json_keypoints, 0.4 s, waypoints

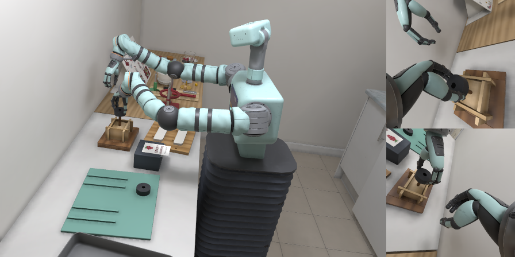R 654 -224 1087, -3 -13 -99, 50 86 -13, 24, tips 13 21 105, 18 58 105, 4 57 105. L 593 -97 1021, -1 -1 -100, -72 69 0, 45, tips 16 -10 106, 18 -68 106, 3 -68 106. Base. Camera 376 1251 1710, -8 -87 -48, -99 2 13
{"right": {"points": [656.9, -207.3, 1205.4, 642.8, -242.5, 1089.4, 664.7, -204.5, 1083.7], "thumb": [12.5, 20.6, 104.7], "index": [18.0, 57.5, 105.2], "middle": [3.5, 57.3, 105.2]}, "left": {"points": [593.7, -96.7, 1140.8, 569.3, -74.9, 1020.9, 616.0, -119.8, 1020.8], "thumb": [15.6, -10.5, 106.0], "index": [17.5, -67.5, 105.8], "middle": [3.1, -68.3, 106.4]}, "base": [0.0, 0.0, 0.000]}

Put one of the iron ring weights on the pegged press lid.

{"right": {"points": [656.6, -207.3, 1205.6, 642.5, -242.7, 1089.6, 664.6, -204.5, 1083.8], "thumb": [12.4, 20.7, 104.7], "index": [18.1, 57.7, 105.4], "middle": [3.1, 57.6, 105.4]}, "left": {"points": [593.7, -96.8, 1116.9, 574.8, -80.3, 996.9, 610.7, -114.8, 996.8], "thumb": [15.8, -30.5, 103.3], "index": [17.7, -55.6, 103.9], "middle": [3.5, -61.3, 105.6]}, "base": [-0.1, 0.0, 0.000]}
